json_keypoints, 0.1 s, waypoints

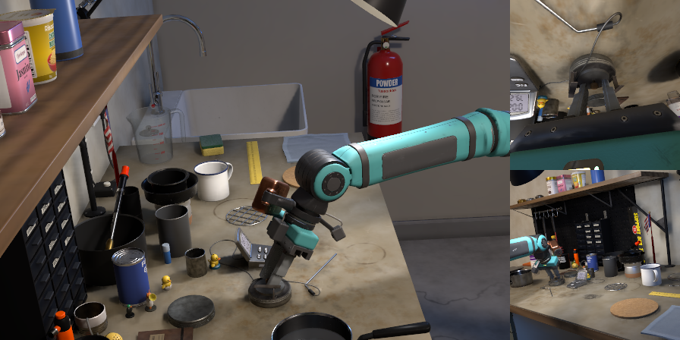R 1019 426 944, 49 21 -85, -40 92 0, 27. Camera 973 1581 1672, 5 -92 -40, -100 -2 -7
{"arm": {"points": [960.5, 400.4, 1045.0, 1028.6, 404.3, 943.6, 1010.2, 447.1, 943.6]}}

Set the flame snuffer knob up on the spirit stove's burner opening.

{"arm": {"points": [960.9, 400.4, 1047.1, 1028.9, 403.7, 945.6, 1011.1, 446.7, 945.8]}}
